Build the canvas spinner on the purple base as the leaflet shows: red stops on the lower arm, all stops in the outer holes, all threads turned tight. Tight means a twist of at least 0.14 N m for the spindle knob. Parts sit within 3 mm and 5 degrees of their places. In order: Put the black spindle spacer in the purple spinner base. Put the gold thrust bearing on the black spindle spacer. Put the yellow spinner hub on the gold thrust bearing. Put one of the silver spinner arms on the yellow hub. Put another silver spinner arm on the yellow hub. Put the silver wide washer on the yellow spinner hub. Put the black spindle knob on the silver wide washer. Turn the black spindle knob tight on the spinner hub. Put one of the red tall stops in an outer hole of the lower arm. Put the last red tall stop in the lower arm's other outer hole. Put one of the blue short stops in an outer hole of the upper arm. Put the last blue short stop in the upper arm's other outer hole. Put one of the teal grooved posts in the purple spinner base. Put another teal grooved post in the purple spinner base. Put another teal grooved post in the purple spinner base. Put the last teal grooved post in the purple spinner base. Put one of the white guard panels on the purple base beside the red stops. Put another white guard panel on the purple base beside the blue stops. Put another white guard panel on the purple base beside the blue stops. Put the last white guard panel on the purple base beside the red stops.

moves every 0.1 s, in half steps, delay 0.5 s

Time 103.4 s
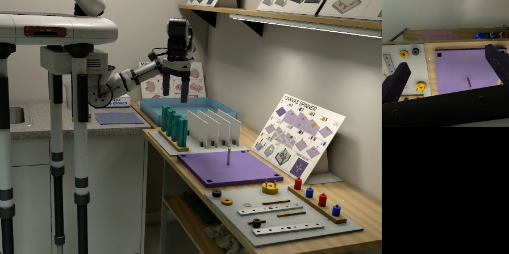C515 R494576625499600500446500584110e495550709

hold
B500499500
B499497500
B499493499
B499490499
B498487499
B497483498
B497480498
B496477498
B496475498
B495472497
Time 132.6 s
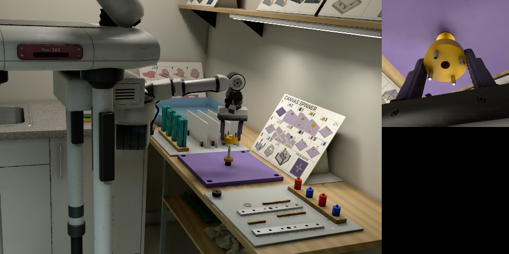C515 R548624675501600499400500490055e462579653

R499530502
R500530500
R498534499
R500538500e499528502
R500542500
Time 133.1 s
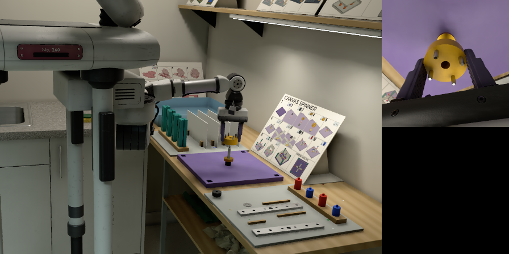C515 R548626675500600499400500490055e462580653

R501540498
R500528500
R500514500
R500506500
hold
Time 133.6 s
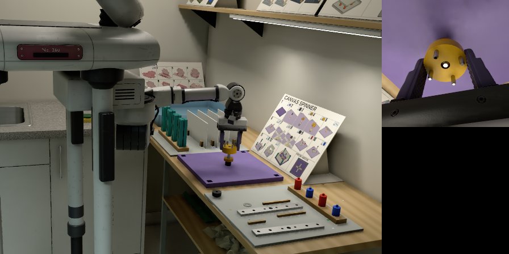C515 R548636675499600499400499490055e462585653

hold
R500500500500500500515
hold
hold
hold
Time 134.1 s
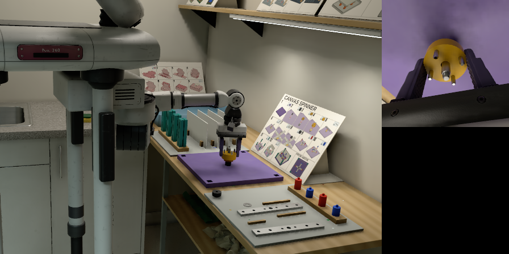C515 R548641675499600499400499490055e462588653

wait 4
R501476498500508500500
R504450493500516500500
R509442478500524500500
R515450458500532500475
R525472436500536500500
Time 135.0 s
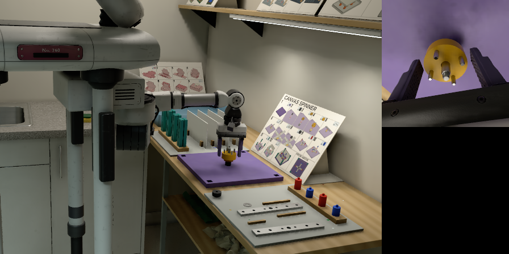C515 R548641675499600499400499490070e462588653

R531494419500536500500
R534508410500534500500
R536514406498534499500
R537518404497534501500
R538518402499534502500
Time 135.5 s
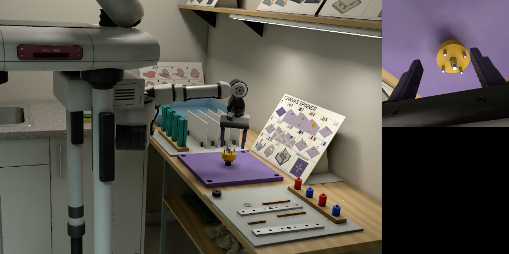C515 R551629669500600500401500511070e463583653

R538518402500536500500
R536516402498536499500
R535516403498534499500
R537516404500534500500e563514488
R537516404500534500500
